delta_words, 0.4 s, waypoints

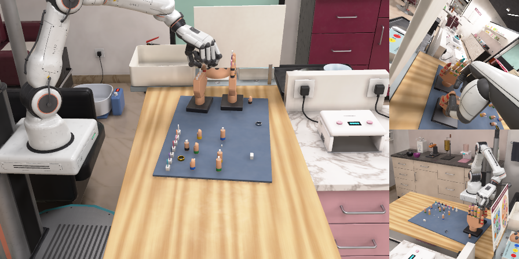R 26 670 1654, 10 99 -7, 93 -12 -36, 12, tips 25 43 155, 25 90 157, 9 62 105, -14 57 93, -30 55 84. Base. Camera 823, -1 50 87, 100 2 0

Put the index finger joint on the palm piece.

R up 18 near 8 open 1t500500500i500500500m500500501r500500500l501500500 B500500500
